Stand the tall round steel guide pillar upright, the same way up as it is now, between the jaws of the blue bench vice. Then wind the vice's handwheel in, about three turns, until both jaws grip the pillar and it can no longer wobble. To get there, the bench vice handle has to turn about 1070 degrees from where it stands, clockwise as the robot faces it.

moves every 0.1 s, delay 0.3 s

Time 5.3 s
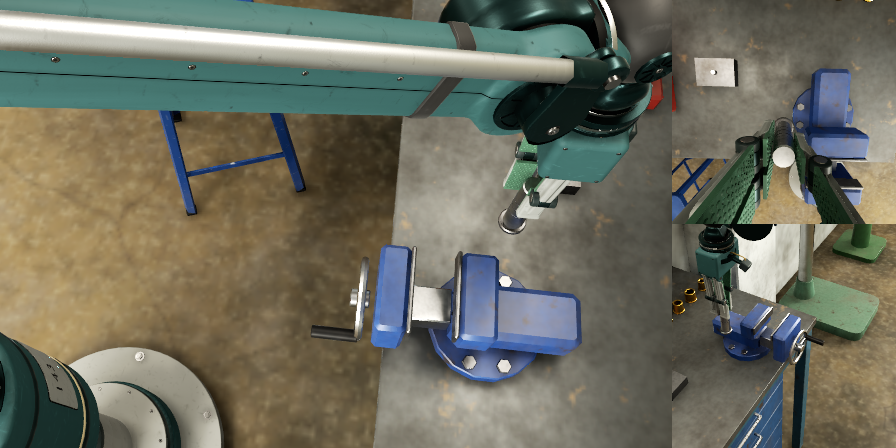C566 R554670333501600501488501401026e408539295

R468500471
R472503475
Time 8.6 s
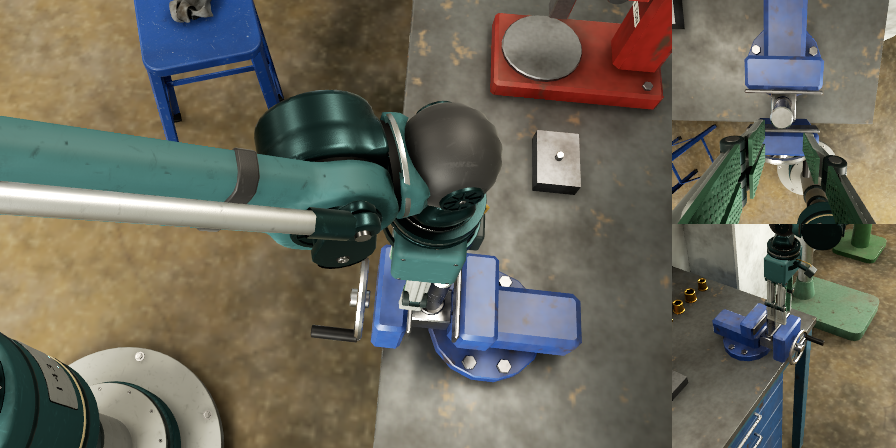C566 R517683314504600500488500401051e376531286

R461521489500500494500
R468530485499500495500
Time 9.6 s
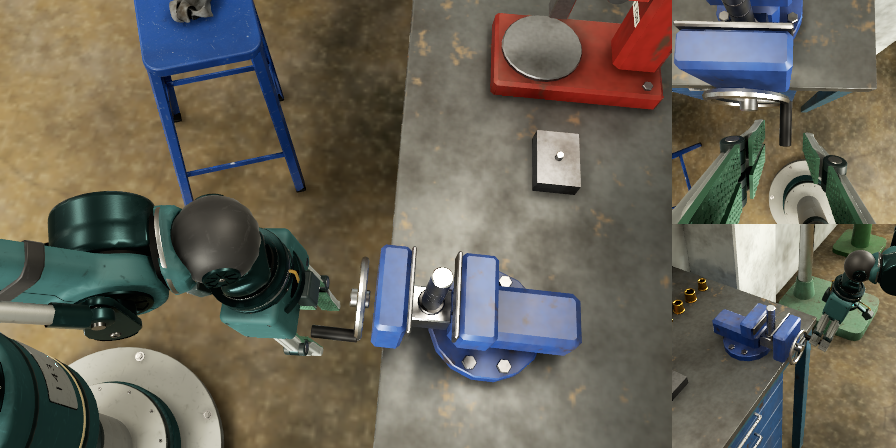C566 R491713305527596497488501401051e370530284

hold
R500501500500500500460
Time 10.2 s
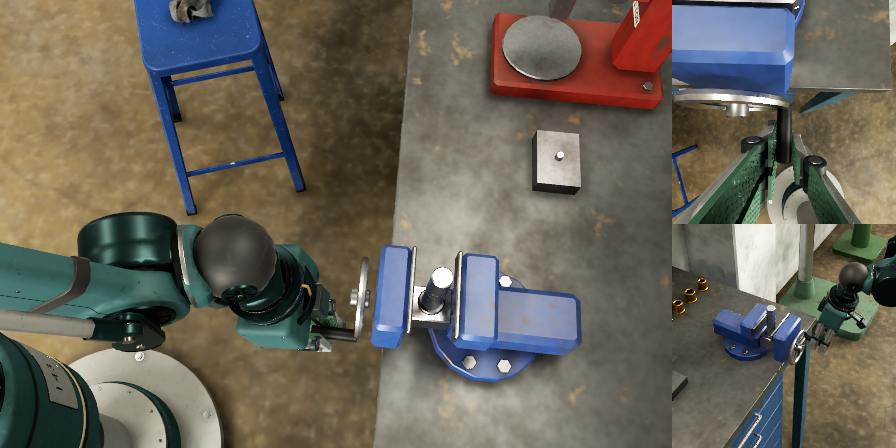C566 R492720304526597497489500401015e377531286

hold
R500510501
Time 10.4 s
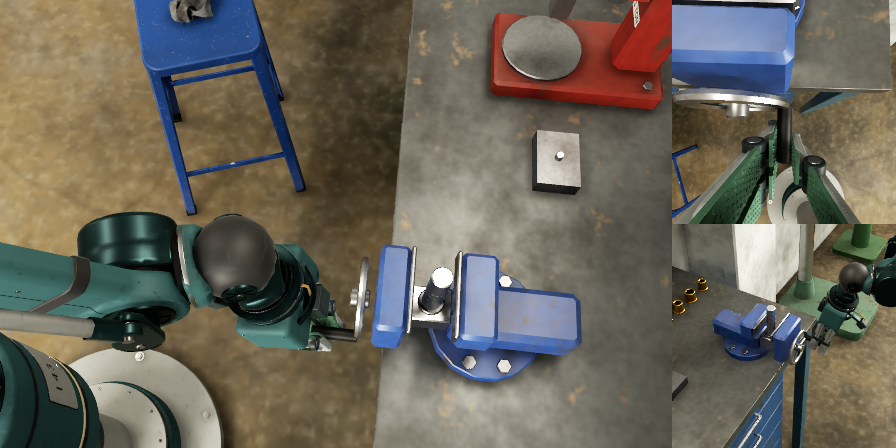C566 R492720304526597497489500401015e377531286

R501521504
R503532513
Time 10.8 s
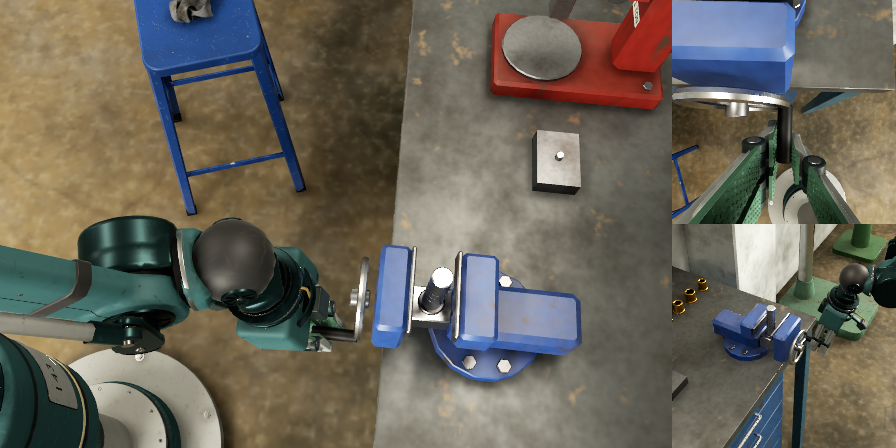C566 R493725305527596499489502401016e382532287

R506511544
R500499497500500500500
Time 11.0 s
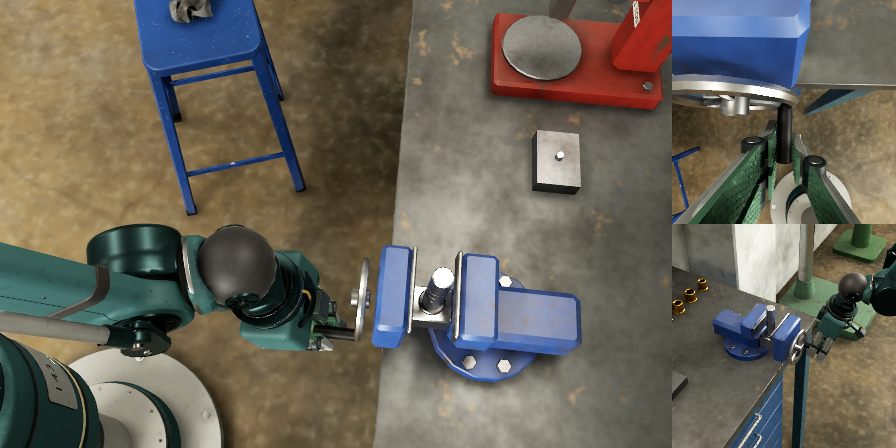C566 R494733311527596493487497401016e394534291

hold
hold
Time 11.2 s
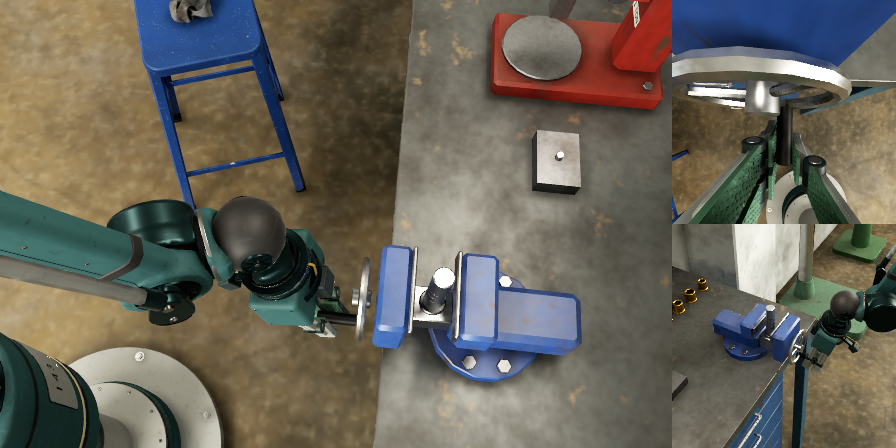C566 R495735318527596496489499401015e400536296

hold
R500500500
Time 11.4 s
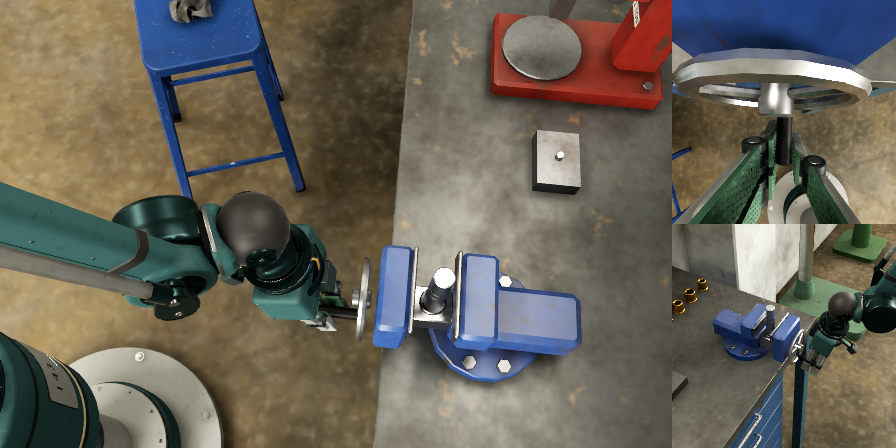C566 R494734312527596493488496401016e399536295

R500500501
R500501507502501500500
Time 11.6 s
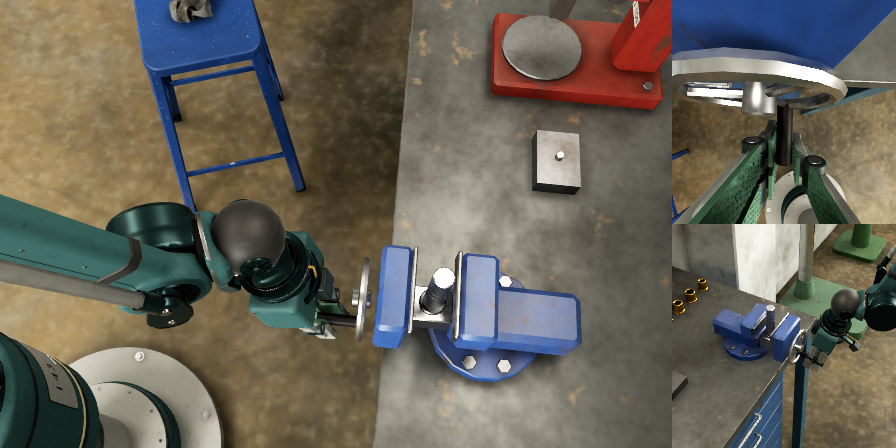C566 R494734312527596492488495401016e399536295

R501502516504502501500
R503497528503502501500
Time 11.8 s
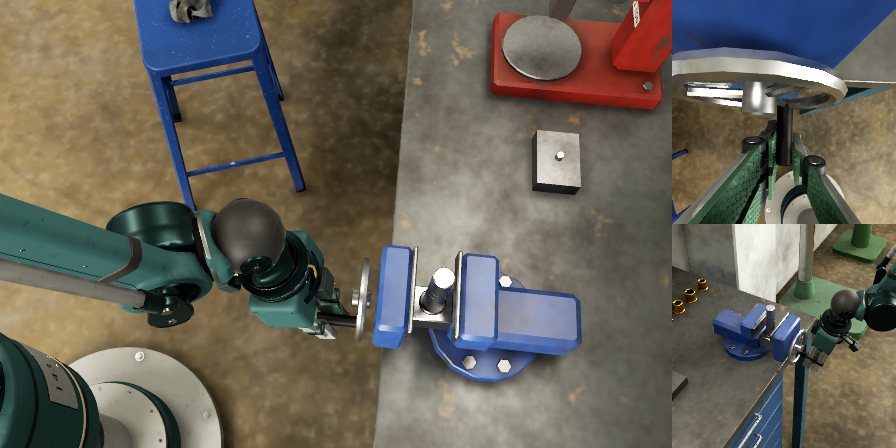C566 R494734312527596493488496401016e398536295

R505490538
R505477538
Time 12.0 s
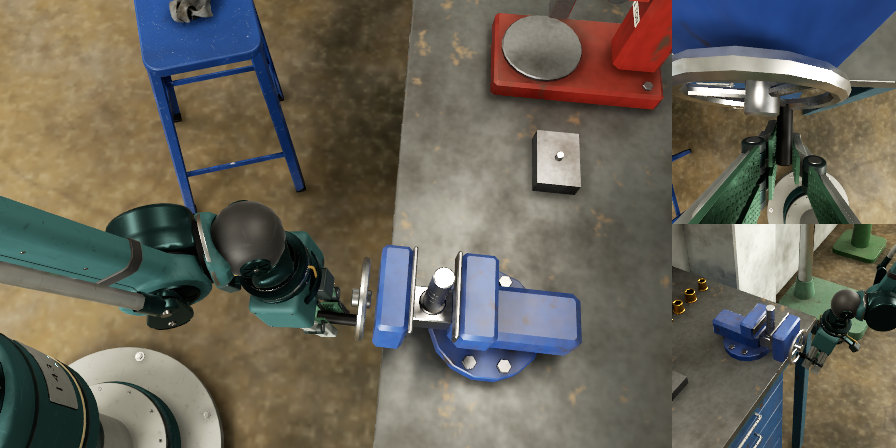C566 R494735315527596496488499401016e400536295

R504464532
R503456518
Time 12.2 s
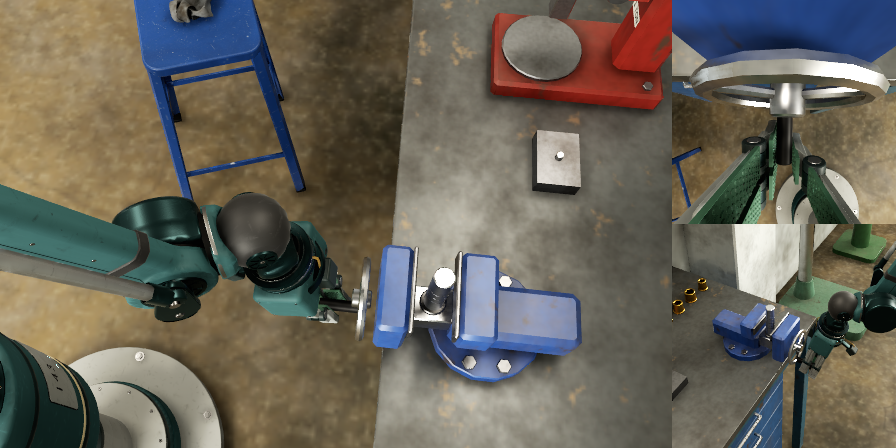C566 R496733325526596497488500401016e399536297

R501451505
R500455490503501499500
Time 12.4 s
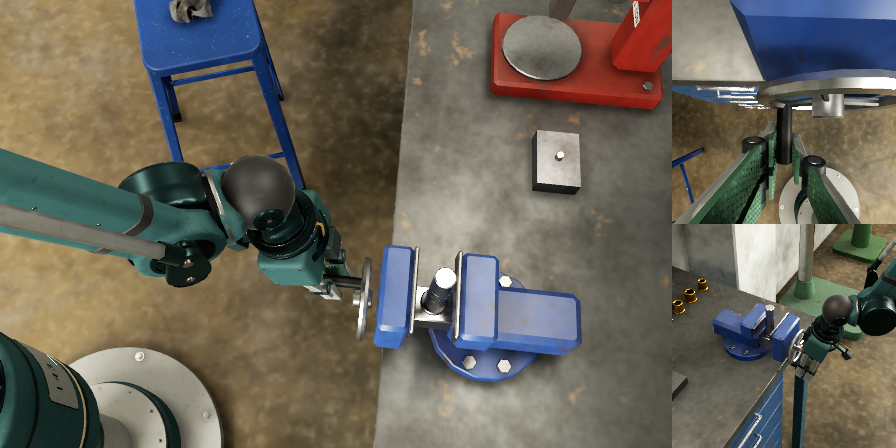C566 R497725331525597495488498401016e393535297

R499463481
R500514505498500500500
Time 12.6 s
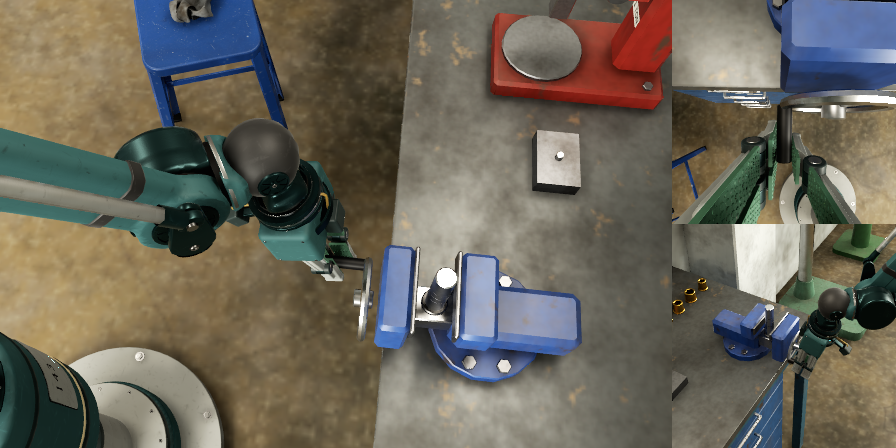C566 R497717331525597495488498401016e382532293

hold
hold
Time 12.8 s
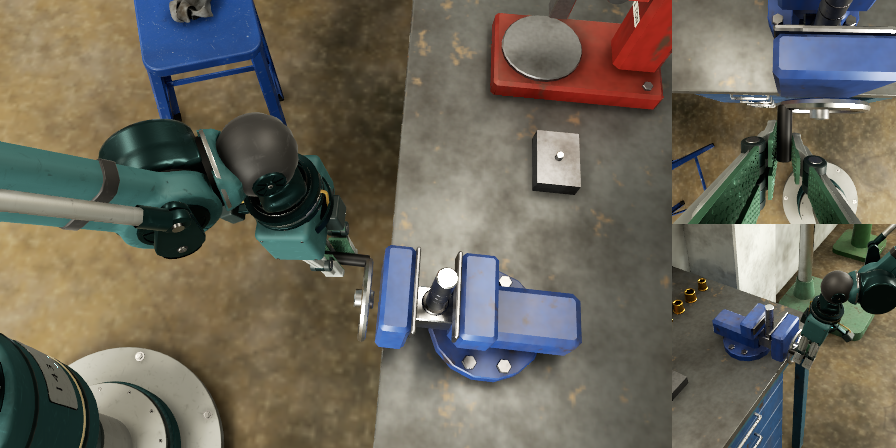C566 R497709327525597499488502401015e373530288

R499500500
hold
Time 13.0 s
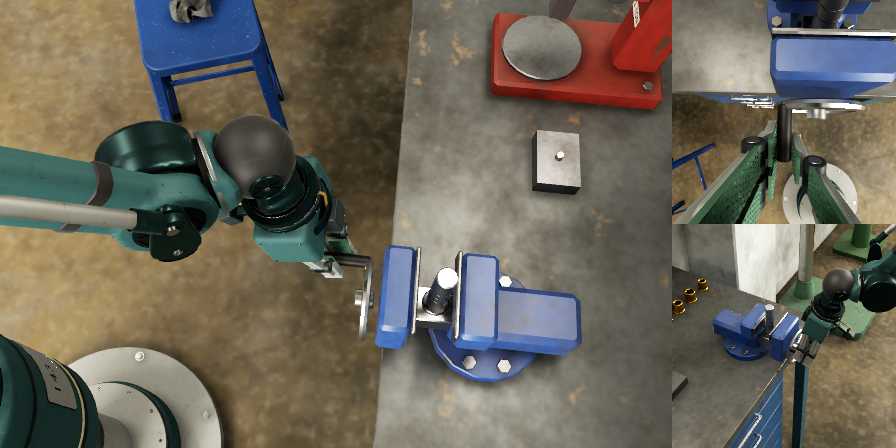C566 R497716331525597497489500401016e380531292

R499499500
R499492498
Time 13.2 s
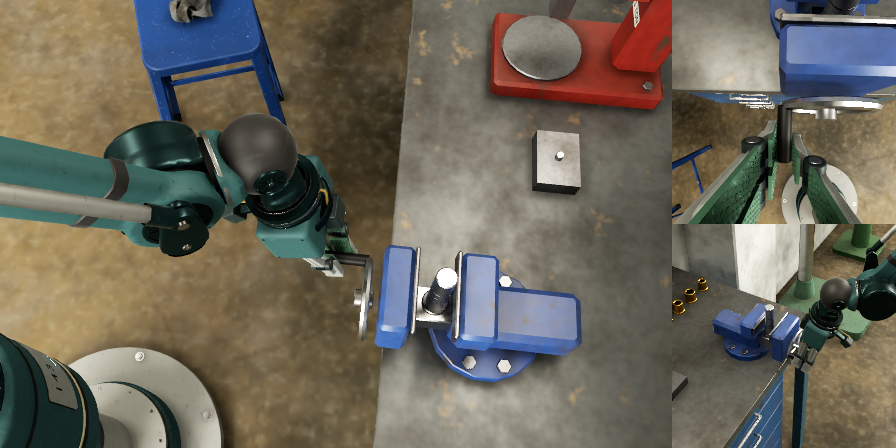C566 R497716331525597497488499401016e381532292

R498482494
R498473484
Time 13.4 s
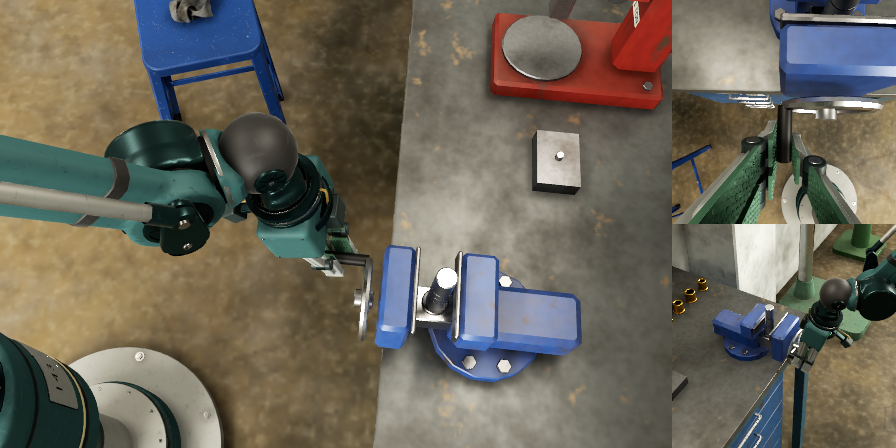C566 R497716331525597497488500401016e381532292

R497470473498501499500
R496479464
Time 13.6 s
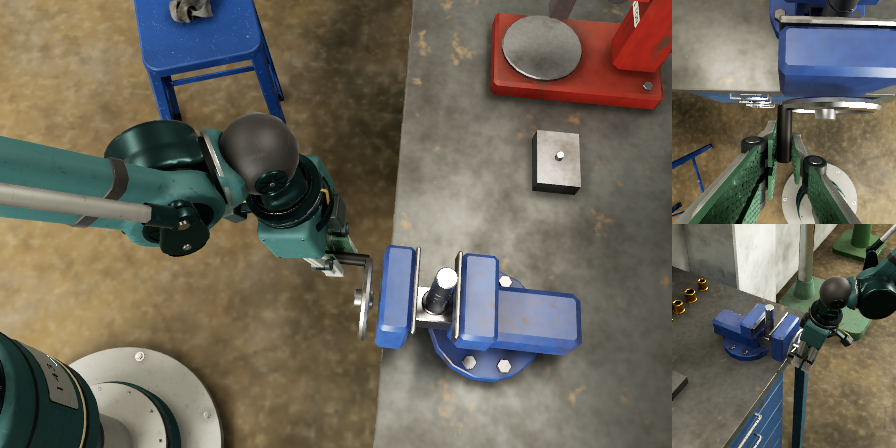C566 R497713330524597498489501401016e378531290

R495492457
R496510459
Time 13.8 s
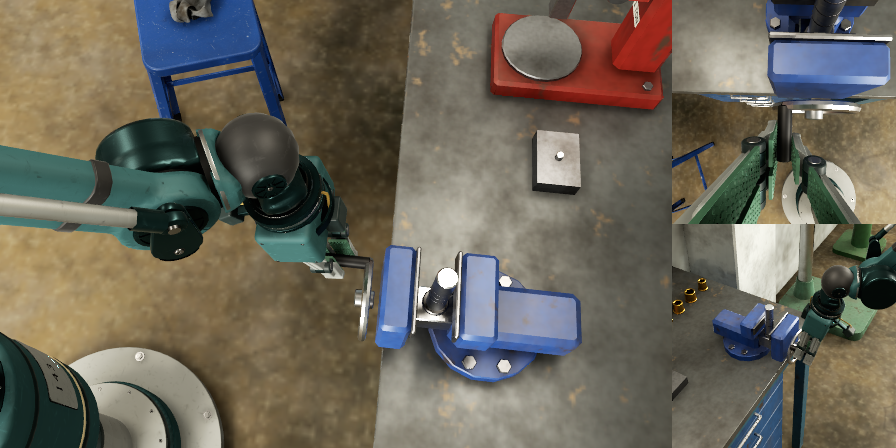C566 R497706325524597499488502401016e370530286

R497525461
R498538471
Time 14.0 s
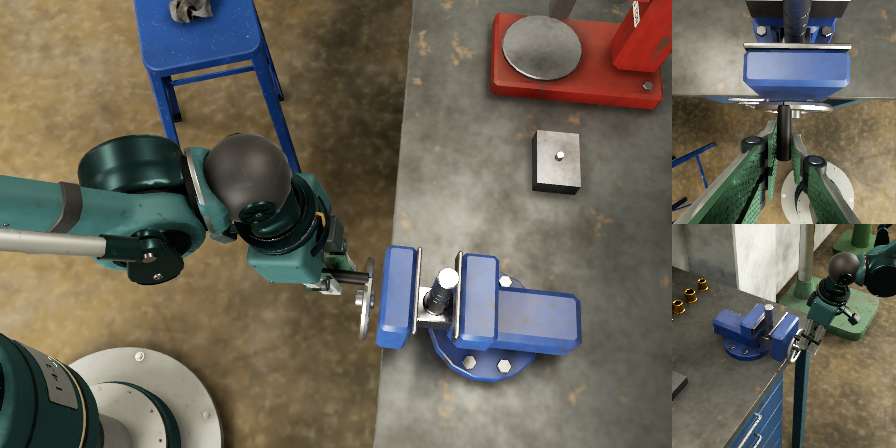C566 R496704317525597499489502401016e365529284

R499546484
R501548499
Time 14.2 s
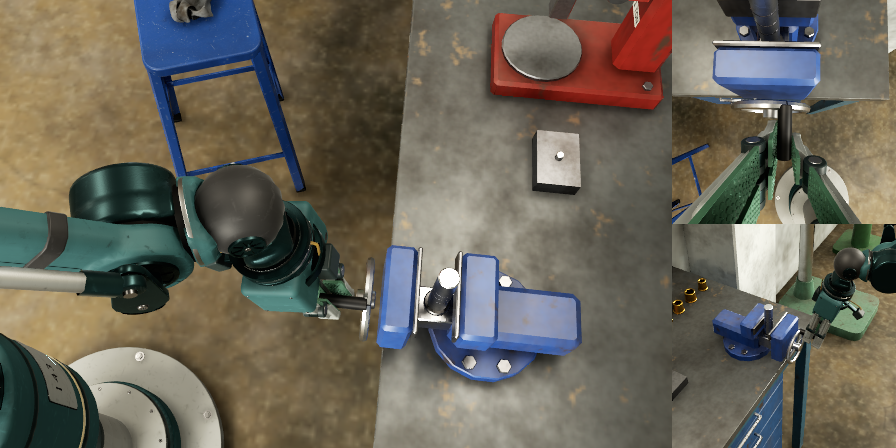C566 R495711307527596499489502401016e366530284

R503545512
R504537525
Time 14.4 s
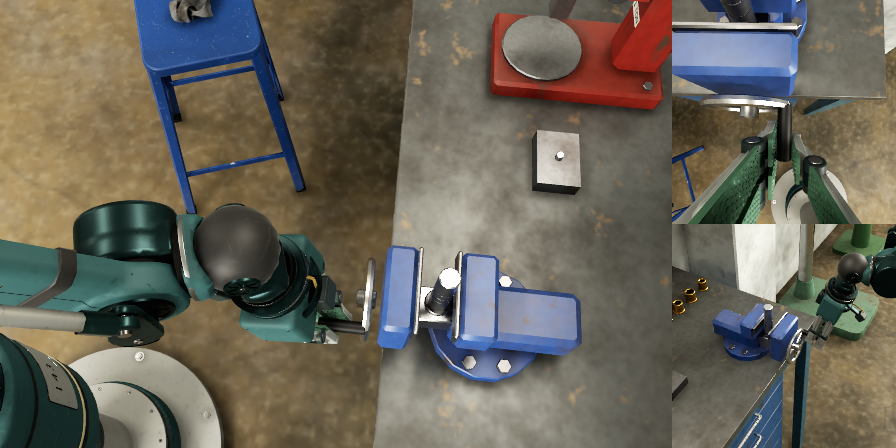C566 R495718304527596500489503401016e376531285

R505527533
R506512540
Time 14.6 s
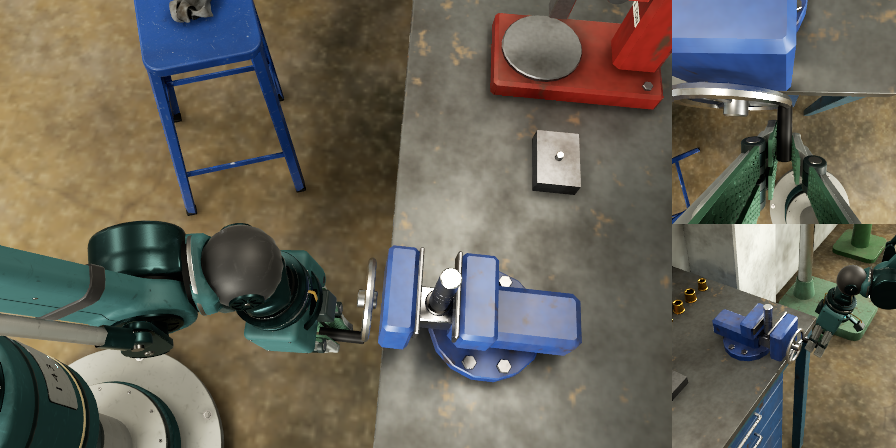C566 R495728306527596499489502401016e389533289

R506498542
R506480539
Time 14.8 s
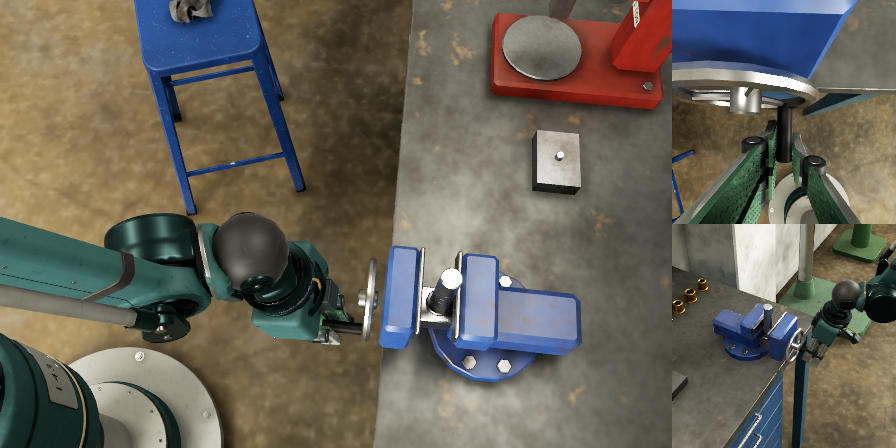C566 R496734313527596497488500401016e398536293

R505467533
R503457520
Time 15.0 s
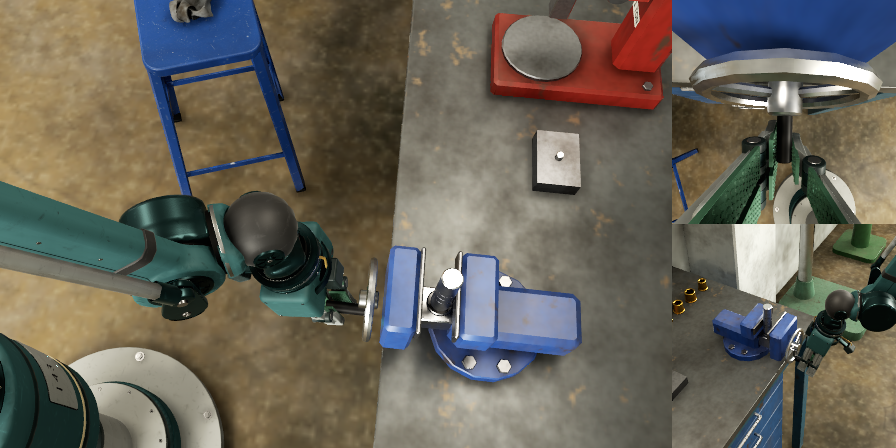C566 R498734322526597497488500401016e400537297

R502452507
R500454492
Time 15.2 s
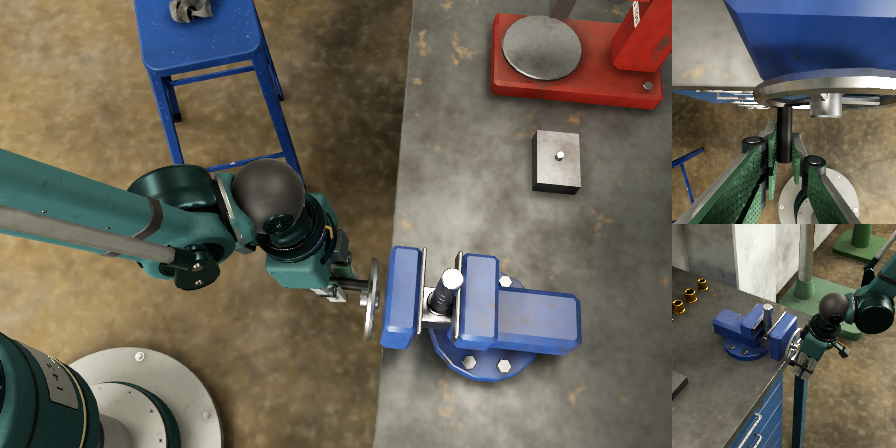C566 R499725330524597496488499401017e394535297

R499459480
R498470469
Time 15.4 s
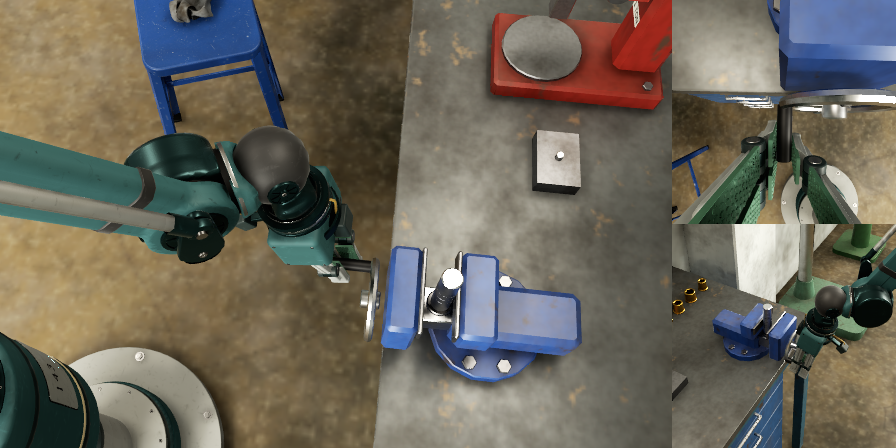C566 R499717331523597496488499401016e385532293

R497482462
R496498457
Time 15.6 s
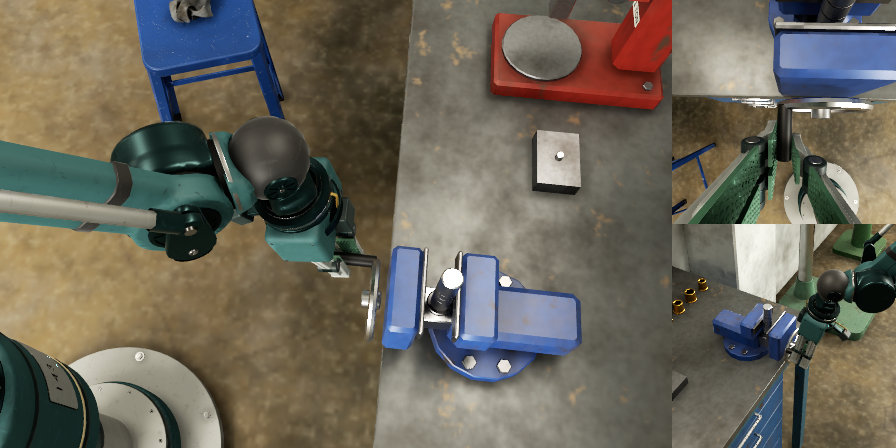C566 R499708327524597499488502401016e375531288

R497515457
R498530465
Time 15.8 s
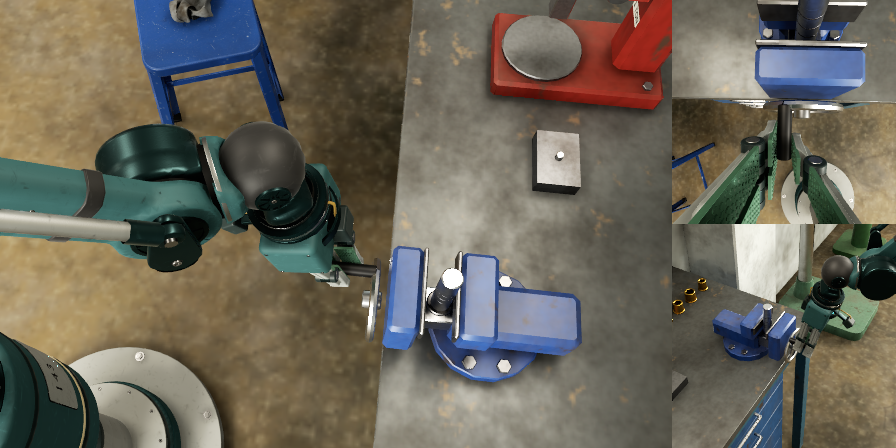C566 R498703317524597500489503401016e368530285

R499541473
R500547489
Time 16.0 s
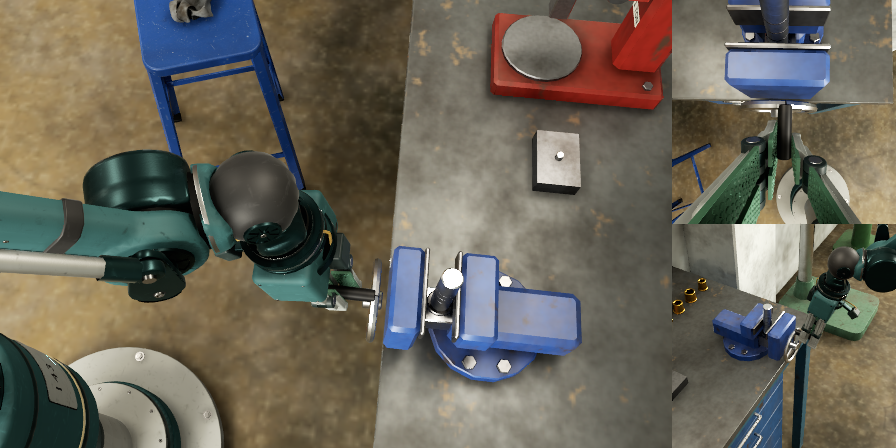C566 R498706311525597499489502401017e367530284

R502550502
R503542516
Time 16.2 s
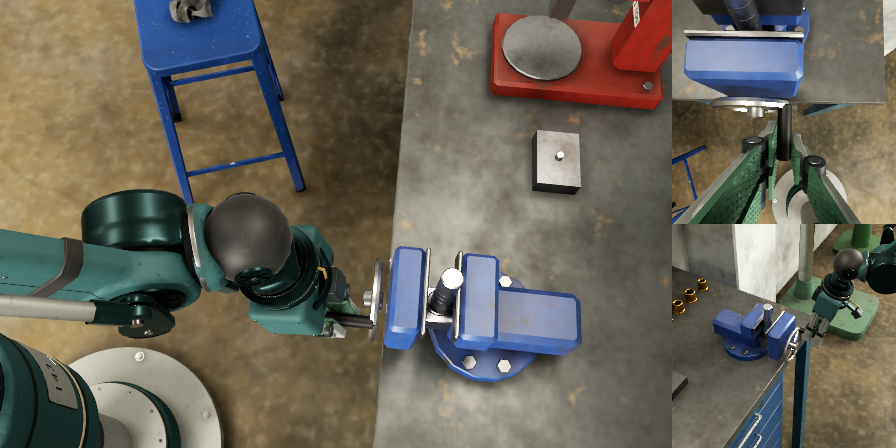C566 R497717304527596499489502401016e374530285

R504535527
R505523536
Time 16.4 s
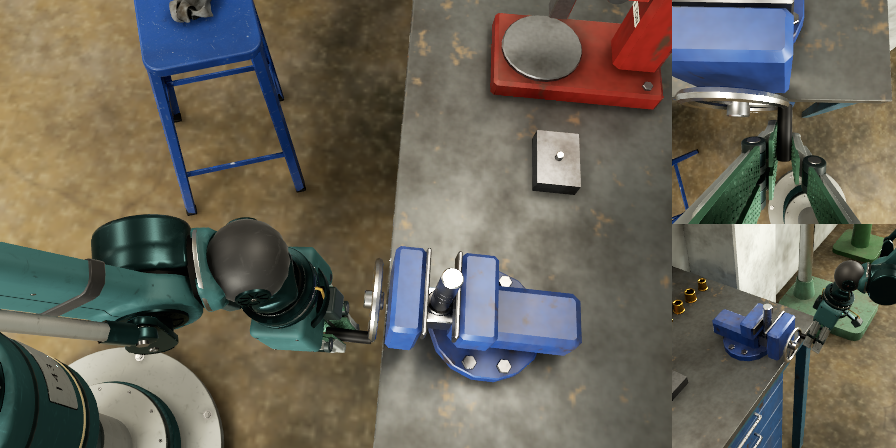C566 R497725305528596498489501401016e387532288

R506510541
R506492539
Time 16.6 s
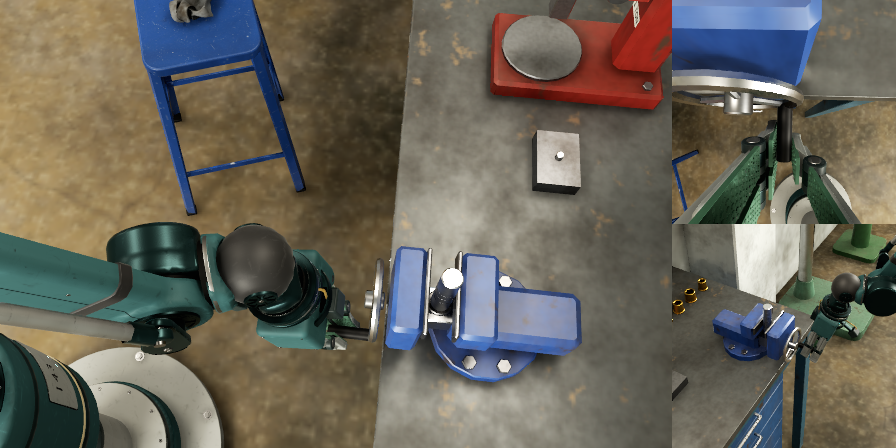C566 R499733312527596497488500401016e397535292

R506477540
R505464529
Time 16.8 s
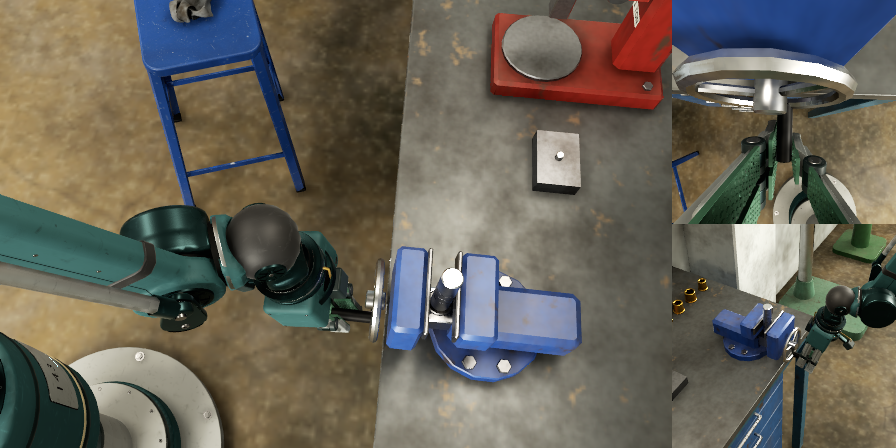C566 R500734321525597496488499401016e402537296

R503455517
R502453502
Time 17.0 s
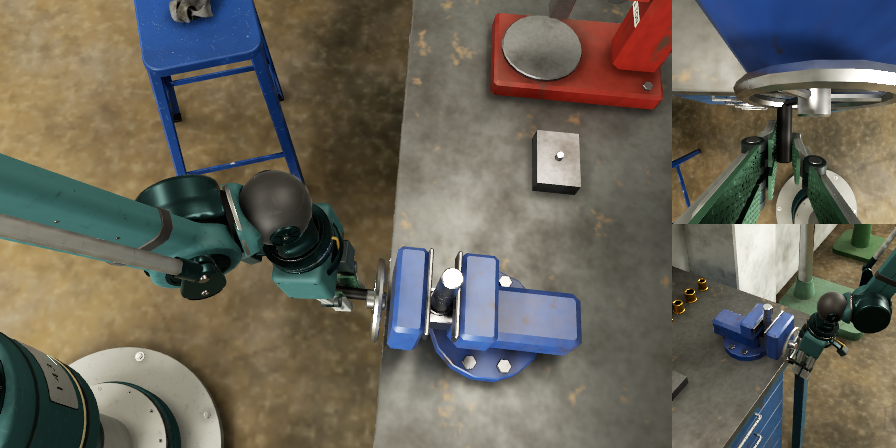C566 R501728328524597495488498401016e399536298

R500455489
R499462476
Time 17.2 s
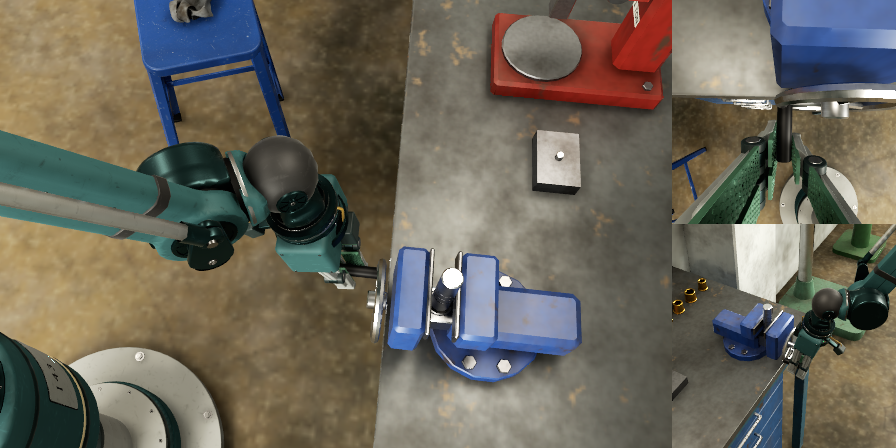C566 R502721331524597496488499401016e390534295

R498472467
R497487460
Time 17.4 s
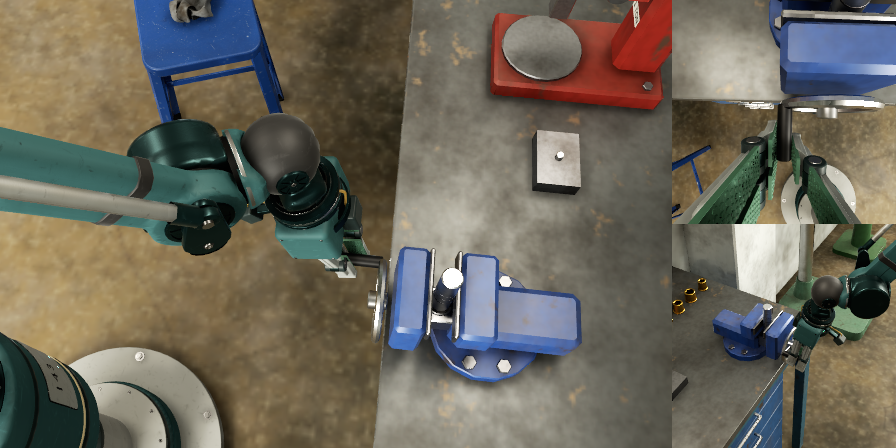C566 R502711329524597497488500401016e380531291

R497502455
R497520460
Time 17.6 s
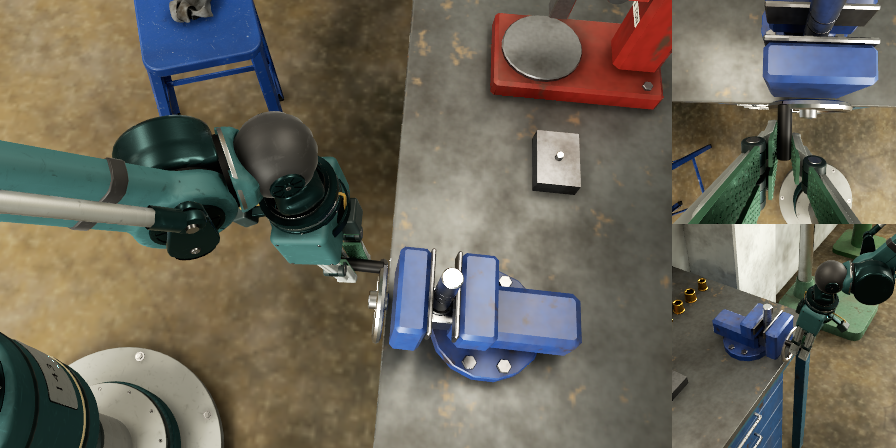C566 R501705323525597501488503401017e371530286

R498533467
R499538478
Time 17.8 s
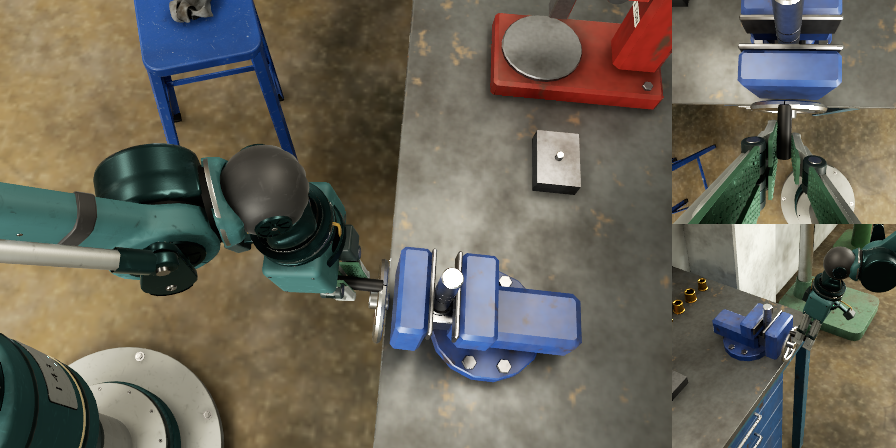C566 R500706311526597500488503401017e368530285

R500537490
R501533498
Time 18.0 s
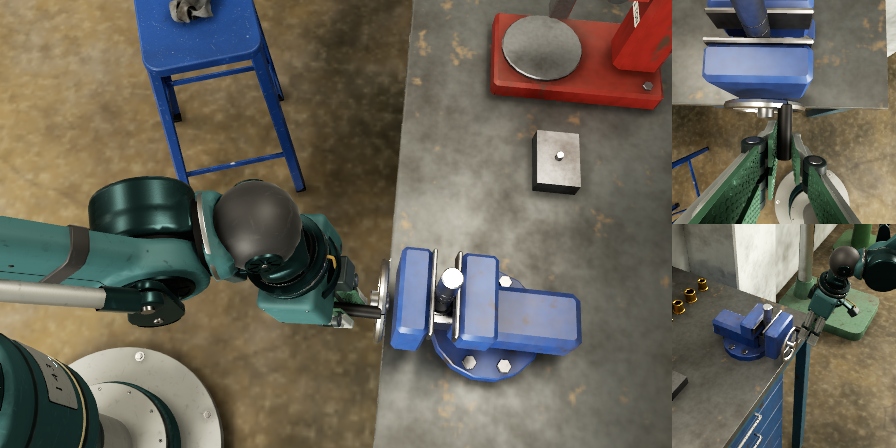C566 R500711306527596499489502401016e372530285

R501524503
R501519504
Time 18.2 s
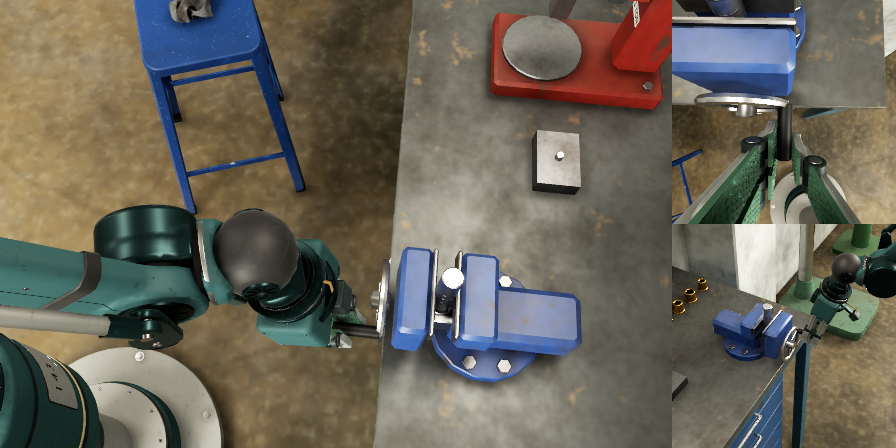C566 R500720304527596500489503401015e380531286

R501516504
R501513504
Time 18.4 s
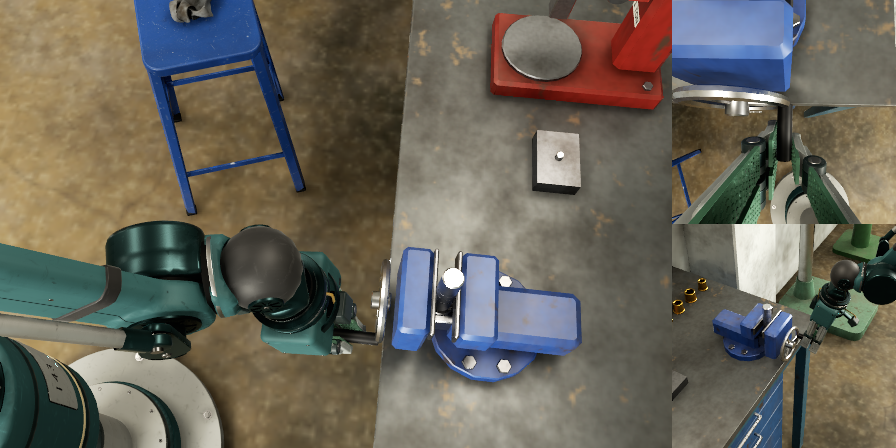C566 R500723304527596498489501401016e386532287

hold
hold
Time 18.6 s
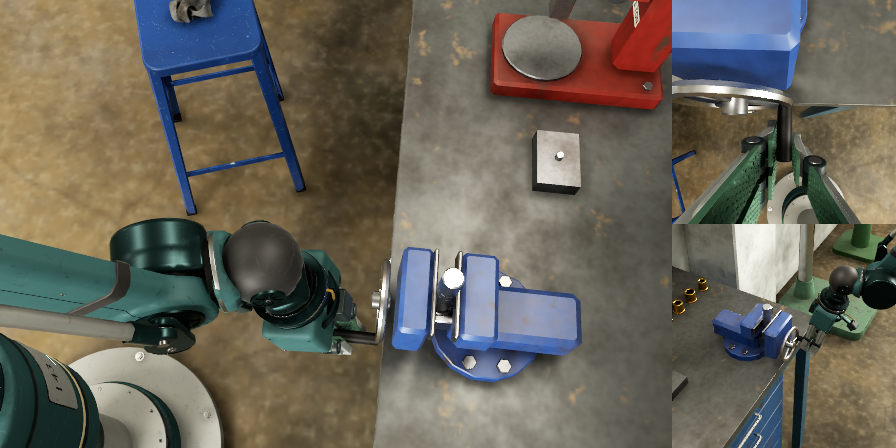C566 R500724304527596496488499401016e388533288

hold
R500505502
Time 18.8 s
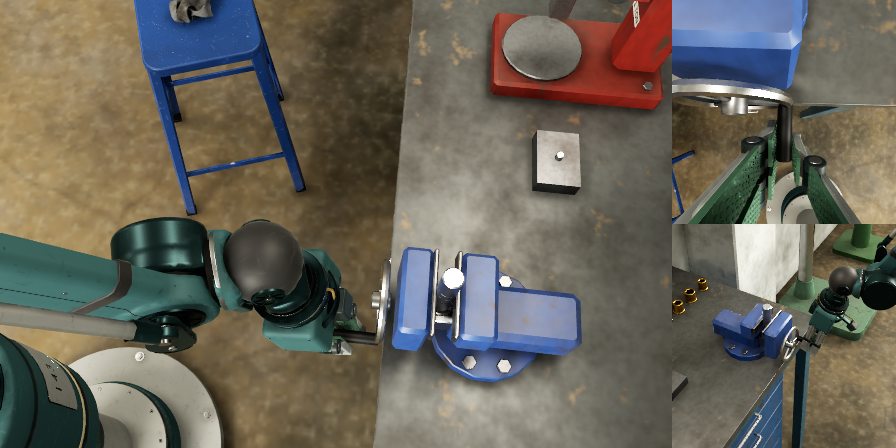C566 R500724304527596497488500401016e388533288

R499501501500500502530
R499500500
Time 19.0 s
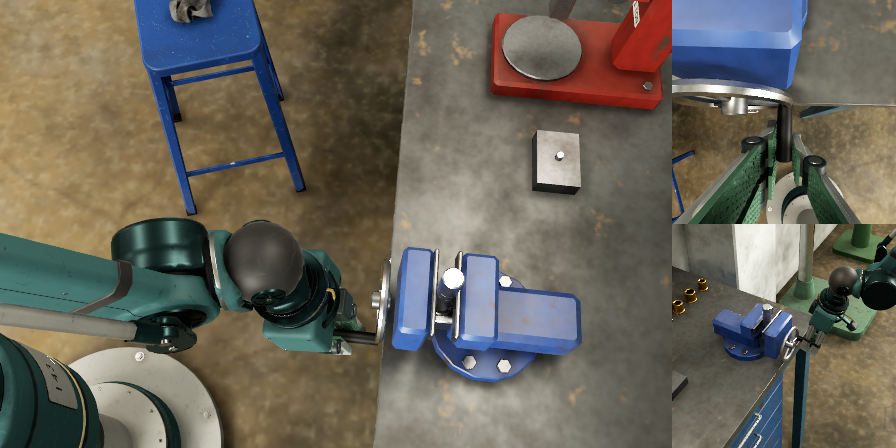C566 R500724304527596496488500401016e389533288

hold
hold
